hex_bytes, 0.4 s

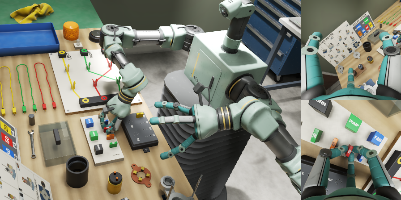R -21 934 894, -33 93 -13, -36 0 93, 11, tips 0 -17 147, 10 6 147, -10 7 147. L 121 603 597, -94 35 1, -1 -6 100, 142, tips 0 82 147, 71 -41 147, -71 -41 147. Base. Camera 971, 10 65 75, 99 -16 0

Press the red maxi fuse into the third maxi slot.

800800800800800800CCE8009C06CF6346ED61AA0B6DE614800800800800800800000800800800800800800800800800800800800
